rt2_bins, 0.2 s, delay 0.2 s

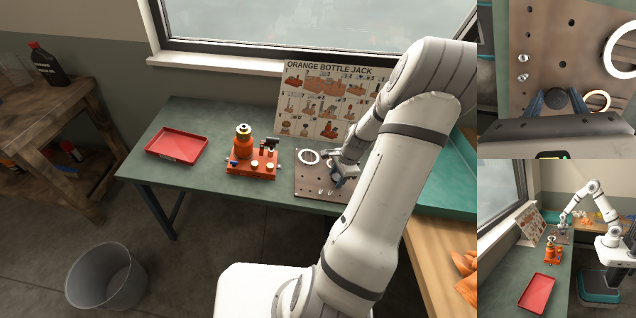R 510 -182 12, 0 0 -100, 99 16 0, 50. Base. Camera 1 156 684, 65 5 -75, 8 -100 0

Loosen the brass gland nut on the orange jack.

0 130 137 156 128 128 128 139 128 128 128
